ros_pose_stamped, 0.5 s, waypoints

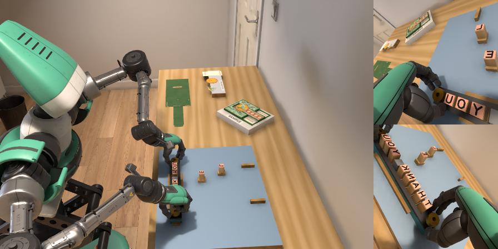R 478 -187 60, 4 3 -100, 87 50 5, 33, tips 15 23 124, 24 71 126, 7 71 126, -10 40 66, -21 39 59. L 479 64 60, 4 3 -100, -70 -71 -5, 33, tips 15 -23 124, 24 -71 125, 6 -71 125, -10 -40 66, -22 -40 59. Base. Camera 511 -934 899, 2 83 -56, 100 -4 -3
right_pose: {position: {x: 0.4785, y: -0.1874, z: 0.0598}, orientation: {x: 0.501, y: 0.865, z: 0.024, w: 0.009}}
right_gripper: {position: 0.0328}
right_thumb: {thumb_x: 0.0151, thumb_y: 0.0231, thumb_z: 0.1241}
right_index: {index_x: 0.0239, index_y: 0.0709, index_z: 0.1255}
right_middle: {middle_x: 0.0066, middle_y: 0.0709, middle_z: 0.1255}
right_ring: {ring_x: -0.0098, ring_y: 0.0404, ring_z: 0.0660}
right_little: {little_x: -0.0212, little_y: 0.0387, little_z: 0.0587}
left_pose: {position: {x: 0.4786, y: 0.0637, z: 0.0602}, orientation: {x: -0.924, y: 0.381, z: -0.014, w: 0.023}}
left_gripper: {position: 0.0333}
left_thumb: {thumb_x: 0.0147, thumb_y: -0.0229, thumb_z: 0.1240}
left_index: {index_x: 0.0239, index_y: -0.0712, index_z: 0.1253}
left_middle: {middle_x: 0.0060, middle_y: -0.0712, middle_z: 0.1251}
left_ring: {ring_x: -0.0098, ring_y: -0.0404, ring_z: 0.0661}
left_little: {little_x: -0.0216, little_y: -0.0395, little_z: 0.0585}
base: {forward: 0.0000, left: 0.0000, turn_left: 0.000}

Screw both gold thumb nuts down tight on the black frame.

right_pose: {position: {x: 0.4781, y: -0.1874, z: 0.0598}, orientation: {x: 0.503, y: 0.864, z: 0.023, w: 0.011}}
right_gripper: {position: 0.0067}
right_thumb: {thumb_x: 0.0152, thumb_y: 0.0286, thumb_z: 0.1238}
right_index: {index_x: 0.0239, index_y: 0.0613, index_z: 0.1256}
right_middle: {middle_x: 0.0066, middle_y: 0.0611, middle_z: 0.1256}
right_little: {little_x: -0.0211, little_y: 0.0388, little_z: 0.0593}
left_pose: {position: {x: 0.4786, y: 0.0630, z: 0.0600}, orientation: {x: -0.923, y: 0.385, z: -0.016, w: 0.021}}
left_gripper: {position: 0.0181}
left_thumb: {thumb_x: 0.0148, thumb_y: -0.0281, thumb_z: 0.1240}
left_index: {index_x: 0.0240, index_y: -0.0620, index_z: 0.1254}
left_middle: {middle_x: 0.0060, middle_y: -0.0613, middle_z: 0.1251}
left_little: {little_x: -0.0216, little_y: -0.0396, little_z: 0.0589}
base: {forward: 0.0007, left: 0.0001, turn_left: 0.000}
